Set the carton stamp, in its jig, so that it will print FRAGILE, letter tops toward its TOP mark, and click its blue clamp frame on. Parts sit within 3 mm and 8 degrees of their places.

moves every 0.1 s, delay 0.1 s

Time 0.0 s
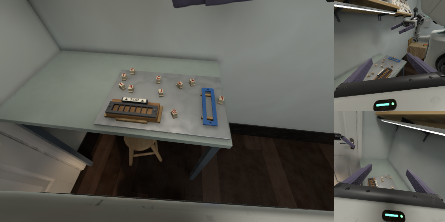C553 R511510315425527560558484580128e612547278 L432525284585518550552494415128e378584224

hold
B505500500
B517500500
B527500500
B529500500
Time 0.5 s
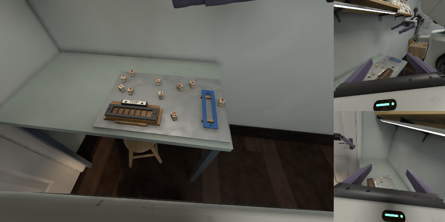C553 R511510315425527560558484580128e612547277 L432525284585518550552494415128e378584223

B519500500
hold
hold
hold
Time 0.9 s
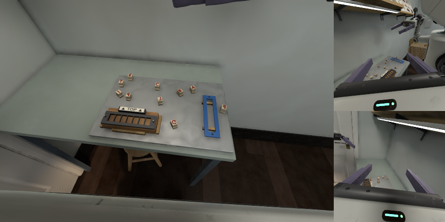C553 R511510315425527560558484580128e612547278 L432525284585518550551494415128e378584224

hold
hold
hold
R499511501499503499496
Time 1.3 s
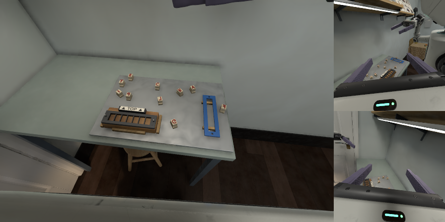C553 R511510315425527560558484580128e612547278 L432525284585518550552494415128e378584224

R498523504497508497489
R499528510495512496500
R500529517494514495481
R503529526493515495500
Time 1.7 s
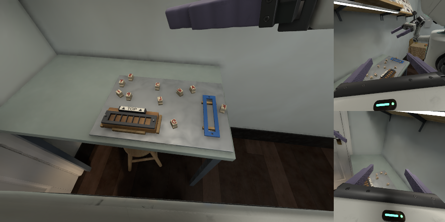C553 R511519318435534568568486572109e611546279 L432525284585518550552494415128e378584224

R506528532493516495493
R508526532493516496500
R509525528493517497492
R510525522493517497500
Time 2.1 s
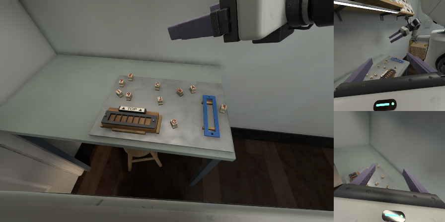C553 R514532331455545577582488555094e606545284 L432525284585518550552494415128e378584224

R509524516493517497493
R508522512493517498500
R508522509493516499492e486492509
R508522507493516499500e487488508
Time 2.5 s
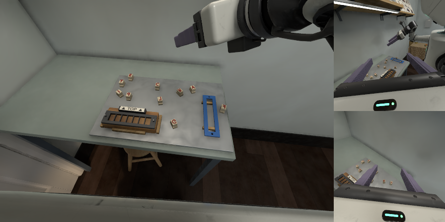C553 R517542338477555580594490534079e598544290 L432525284585518550552494415128e378584224

R508522505494517499492e487485508
R506521503494517500500e485485508
R506520500494517501493e485485508
R506521498494517501500e485487507
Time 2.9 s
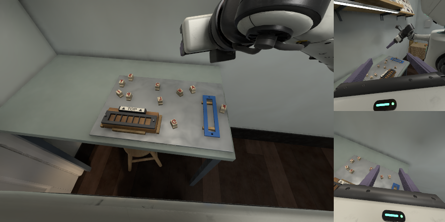C553 R521552340498563578599492509064e592538293 L432525284585518550552494415128e378583224

R505520497494517501492e482490507
R503520495495517501500e481490507
R502521494495517502492e483485505
R500520492495517502500e483483505
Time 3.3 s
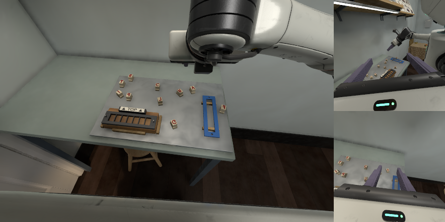C553 R523561338516569571598493483048e585533296 L432526284585518550552494415128e379584224

R499519491495517502492e481481504
R498519489496517503500e481482503
R497520488497518503495e480487503
R495518487497518503500e478490503
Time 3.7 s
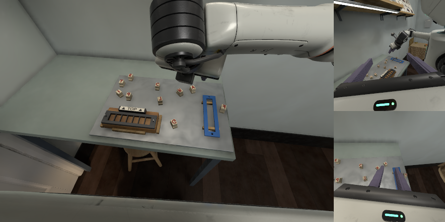C553 R522569334531574560591495458035e577525298 L432525284585518550552494415128e378584224

R494518487497517503500e477494503
R492518486498517503500e477494502
R490519484498518503500e475498502
R487519482498518503500e473499501
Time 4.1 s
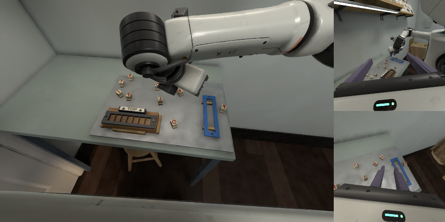C553 R519578328543577547576497436035e567521299 L432525284585518550552494415128e378583224

R484519479499517503500e470494499
R481518478499517503500e468491497
R480517479499517503500e468492496
R484516483500517502500e473493495
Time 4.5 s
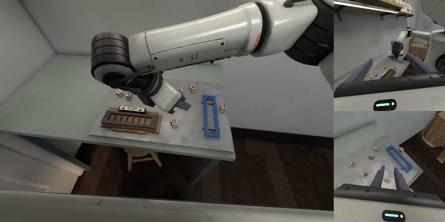C553 R512586319551580533556499417035e553519299 L432525284585518550552494415128e378583224

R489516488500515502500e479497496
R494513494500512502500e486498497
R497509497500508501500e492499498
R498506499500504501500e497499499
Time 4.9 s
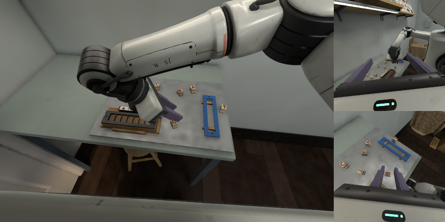C553 R508592315555580522538500407035e543518297 L432525284585518550552494415128e378583224

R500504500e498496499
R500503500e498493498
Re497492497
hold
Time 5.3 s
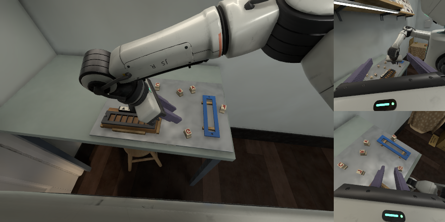C553 R507594314555581521535500406035e542516297 L432525284585518550552494415128e378584224

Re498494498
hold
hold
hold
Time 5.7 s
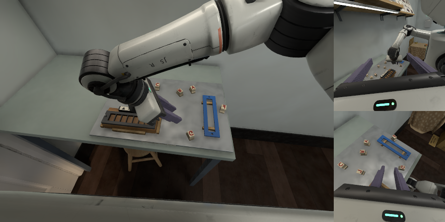C553 R507594314555581521536500407035e541514296 L432525284585518550552494415128e378584224

hold
R509500493500501499500e503489497
R519500485501501498500e507483496
R526500480502501496500e509486497
R528502479501501495500e509492499
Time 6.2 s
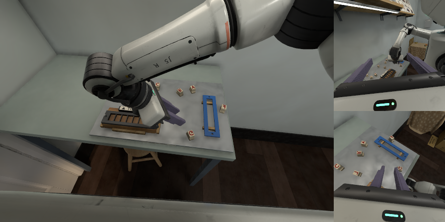C553 R511594311556580521535500406035e542510295 L432525284585518550552494415128e378584224

R523504483501502496500
R515504488501502497500
R507504494
R502504498500500499500
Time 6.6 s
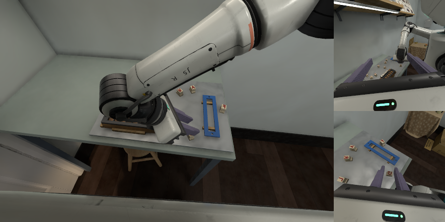C553 R521595304561576522533501406035e545507295 L432525284585518550552494415128e378583224

R501503500
hold
hold
hold
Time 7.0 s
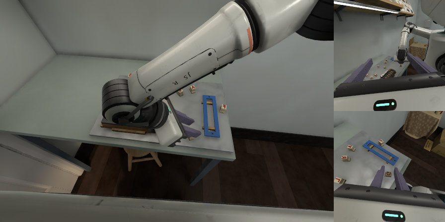C553 R522596303562575522533500406035e545508295 L432525284585518550552494415128e378583224

hold
R499506500
R499512500
R500516500
R500516500e491500498
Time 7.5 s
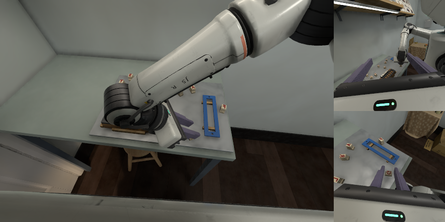C553 R522600303562576522533500406035e544510295 L432525284585518550552494415128e378583224

R500512500e490496496
R500507500e493497497
hold
hold
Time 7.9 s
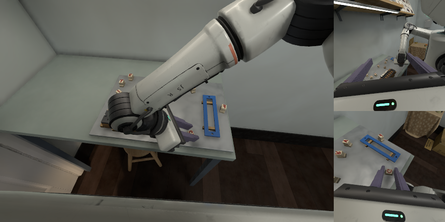C553 R522604303562575522533500406035e540510294 L432525284585518550552494415128e378583224

hold
R500500500500500500465
hold
hold
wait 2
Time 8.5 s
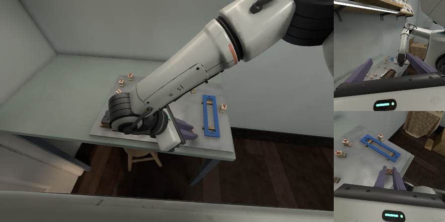C553 R522604303562575522533500406021e540509294 L432525284585518550552494415128e378583224

hold
R500494500
R500483500500499500500
R499475500500495500500
